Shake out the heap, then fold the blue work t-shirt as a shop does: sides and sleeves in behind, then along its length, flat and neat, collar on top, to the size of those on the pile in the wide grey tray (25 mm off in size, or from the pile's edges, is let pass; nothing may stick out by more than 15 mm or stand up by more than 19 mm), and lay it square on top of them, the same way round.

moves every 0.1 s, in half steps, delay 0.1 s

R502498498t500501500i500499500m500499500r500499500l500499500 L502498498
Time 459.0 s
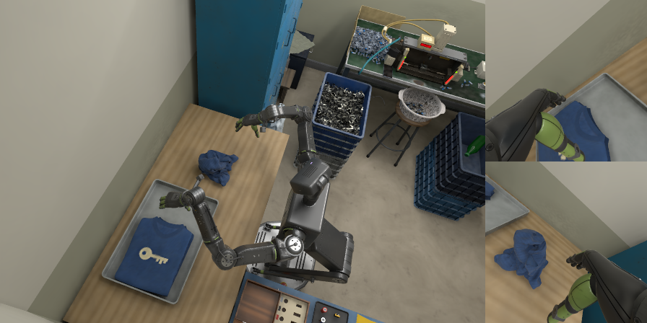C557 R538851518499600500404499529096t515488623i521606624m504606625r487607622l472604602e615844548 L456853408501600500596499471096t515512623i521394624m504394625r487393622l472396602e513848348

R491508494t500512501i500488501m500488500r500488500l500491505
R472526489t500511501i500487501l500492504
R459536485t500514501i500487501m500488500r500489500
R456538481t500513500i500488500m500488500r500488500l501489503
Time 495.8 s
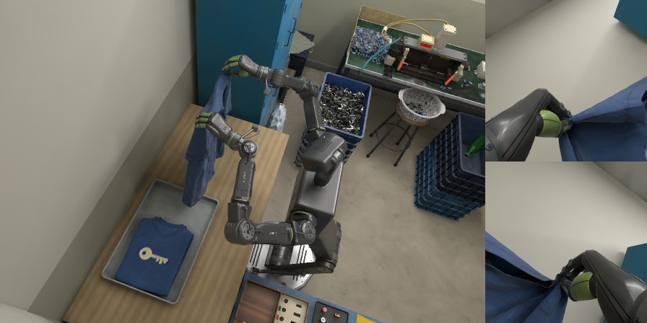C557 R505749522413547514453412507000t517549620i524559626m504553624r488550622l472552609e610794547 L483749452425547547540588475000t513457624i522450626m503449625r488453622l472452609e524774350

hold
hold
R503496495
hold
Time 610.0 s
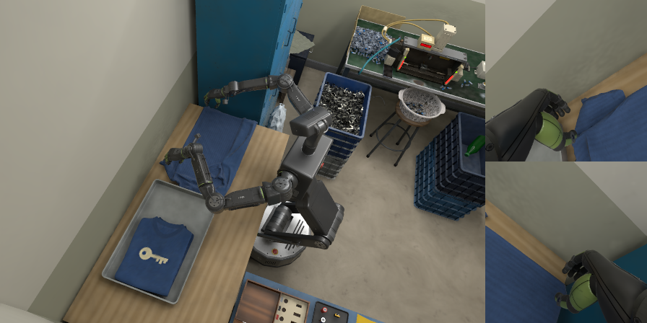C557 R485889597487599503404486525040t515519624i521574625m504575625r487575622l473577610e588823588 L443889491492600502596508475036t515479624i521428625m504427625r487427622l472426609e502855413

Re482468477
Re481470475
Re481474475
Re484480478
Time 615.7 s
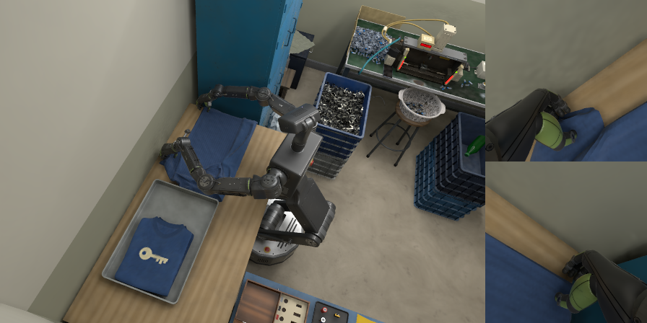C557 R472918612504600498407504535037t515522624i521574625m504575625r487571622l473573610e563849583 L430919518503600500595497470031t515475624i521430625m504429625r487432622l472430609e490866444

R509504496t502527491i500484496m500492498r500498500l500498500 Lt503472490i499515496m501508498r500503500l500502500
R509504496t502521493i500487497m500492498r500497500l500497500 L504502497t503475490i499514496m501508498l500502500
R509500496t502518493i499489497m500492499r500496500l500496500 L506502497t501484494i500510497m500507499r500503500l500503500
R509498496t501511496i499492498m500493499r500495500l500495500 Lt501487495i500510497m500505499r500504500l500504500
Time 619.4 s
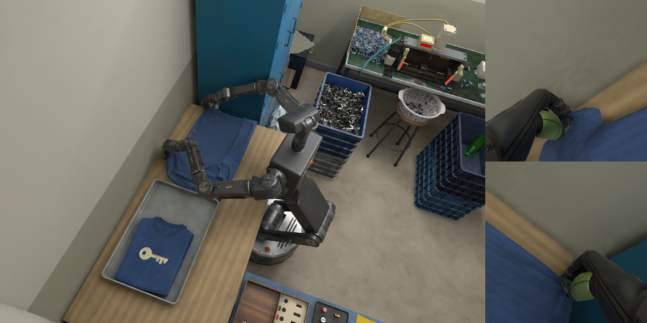C557 R476914610489599505407487535000t515549620i517560626m504554624r487551622l472553610e575838594 L428909519475597507592526470000t519454621i523439626m504445624r487449621l472447609e490867436

hold
R505498503498500502500
hold
hold
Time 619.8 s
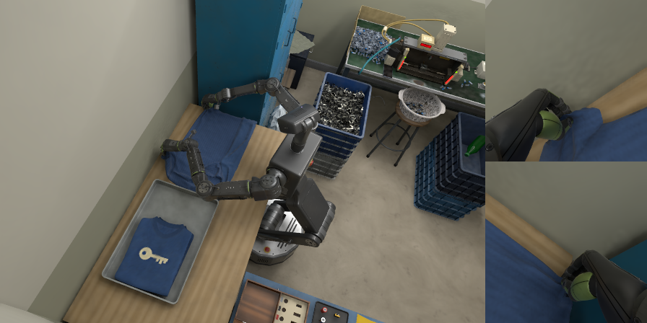C557 R476913609487599505407486534000t515549620i517560626m504554624r487551622l472553610e576838594 L428908519474596508592527471000t519454621i523439626m504445624r487449621l472447609e490867436

R507500503
hold
L505496505
L507494507
hold
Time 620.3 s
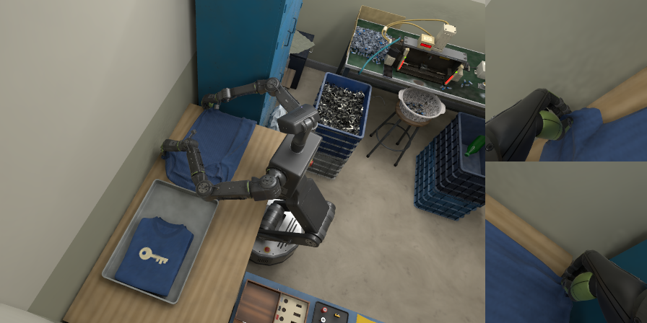C557 R476913609487599505407486534000t515549620i517560626m504554624r487551622l472553610e576838594 L428908520474596508592527470000t519454621i523439626m504445624r487449621l472447609e490867436

hold
hold
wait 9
R511490504500502498500 L518480497
R513482504499502496500 L531462492500498502500
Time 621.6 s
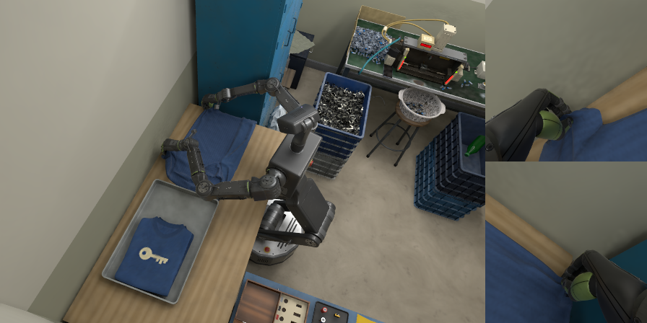C557 R476913609488599505407487534000t515549620i517560626m504554624r487551622l472553610e576838594 L429908520474596508592527470000t519454621i523439626m504445624r487449621l472447609e490866436

R512472508498502498500 L537454491e494482479
R506502501500500500500 L495508505500502500500e501504506
L481526509
L493516507498500498500
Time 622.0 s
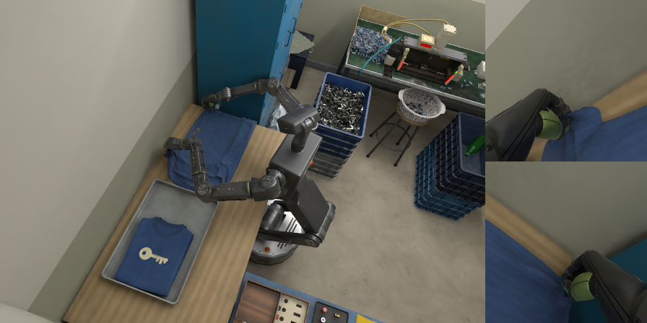C557 R477912609488599505407487535000t515549620i517560626m504554624r487551622l472553610e576837594 L430906519474596508592527471000t519454621i523439626m504445624r487449621l472447609e490866435

R505502503
hold
B498500500
B489498500
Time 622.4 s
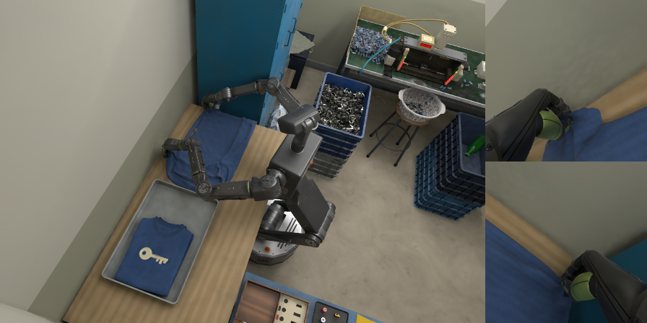C557 R477912609488599505407487535000t515549620i517560626m504554624r487551622l472553610e576837594 L430906520474596508592527471000t519454621i523439626m504445624r487449621l472447609e490866435

B475495500
B461492500
B455490500
B457491500
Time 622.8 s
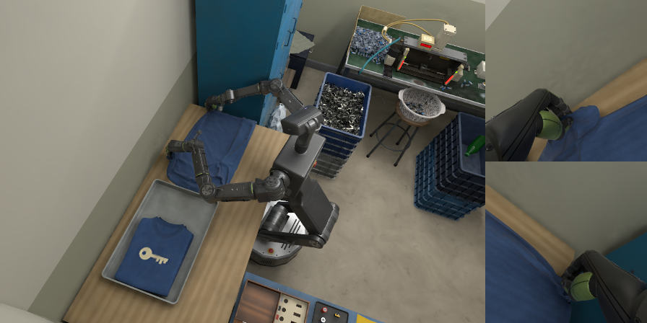C557 R488913605489599505407488535000t515549620i517560626m504554624r487551622l472553610e591837590 L441906516475596508592527471000t519454621i523439626m504445624r487449621l472447609e504866430

B468493500
B484497501
hold
hold
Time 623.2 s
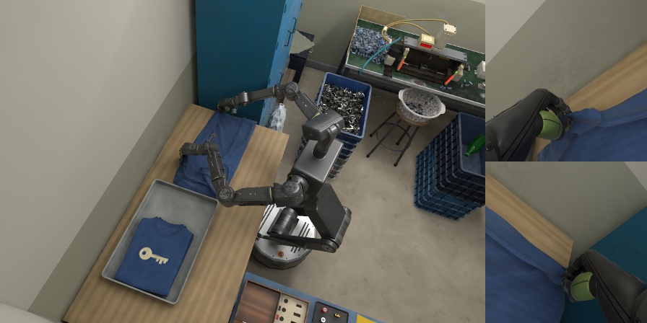C557 R502912602488599505407487535000t515549620i517560626m504554624r487551622l472553610e599838586 L455905512473596508592528471000t519454621i523439626m504445624r487449621l472447609e513866428

L496502499
hold
hold
R508494497
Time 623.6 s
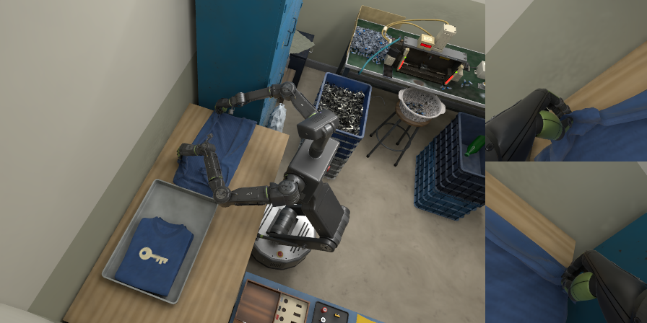C557 R499913602489599505407488535000t515549620i517560626m504554624r487551622l472553610e598837587 L452906513474596508592527471000t519454621i523439626m504445624r487449621l472447609e512866428

hold
hold
hold
hold
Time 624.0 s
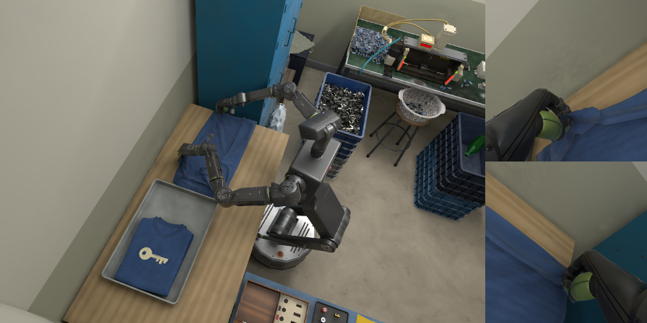C557 R499913602489599505407488535000t515549620i517560626m504554624r487551622l472553610e598838587 L453906512474596507592527471000t519454621i523439626m504445624r487449621l472447609e512866428

hold
hold
hold
hold
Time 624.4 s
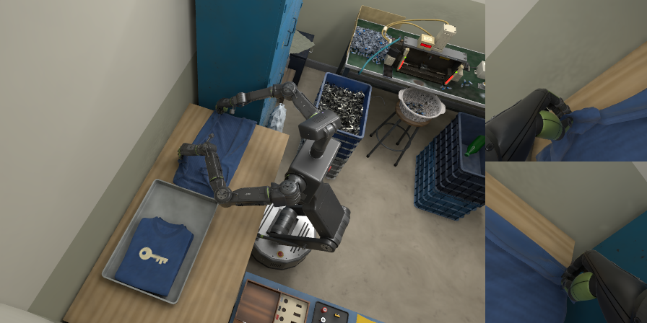C557 R500913602488599505407487535000t515549620i517560626m504554624r487551622l472553610e598837587 L453906512474596508592527471000t519454621i523439626m504445624r487449621l472447609e512866428

L505482495
L509464492
L509456492
L513460492
